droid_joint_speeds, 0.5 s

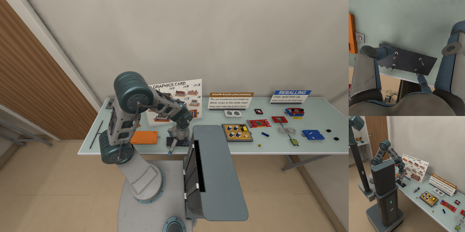R joints 43 110 24 123 -2 36 58, -91 -267 38, 6 0 -100, -87 49 -5, 94, tips 0 -56 157, 124 0 138, 0 56 157, -124 0 138. Torso joints 581. Base. Head -90 52. Camera -60 88 746, 0 -62 -79, -100 0 0

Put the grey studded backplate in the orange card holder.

[0.00, 0.00, 0.00, 0.00, 0.00, 0.00, 0.00, 0.59, 0.000, 0.022, -0.001, -0.009, 0.000, 0.011, 0.000, -0.028, -0.001, 0.009, 0.000, 0.011, 0.000, 0.000, 0.000, 0.000, 0.00, 0.00]
